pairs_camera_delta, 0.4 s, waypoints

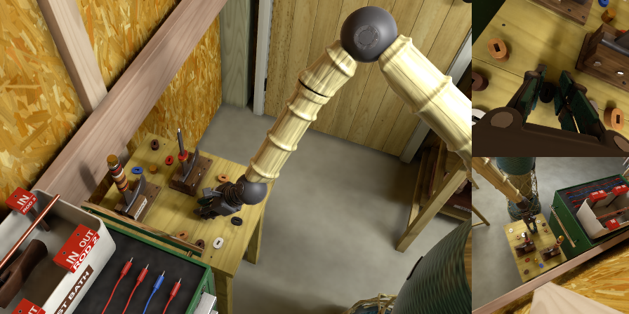R -95 157 1329, -59 31 75, 26 -80 54, 25. Camera 1215, 0 -57 -82

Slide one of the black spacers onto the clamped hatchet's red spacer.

position x=-1 y=-11 z=-15 rotation rx=+0.0 ry=-1.4 rz=-2.1 grip=-6
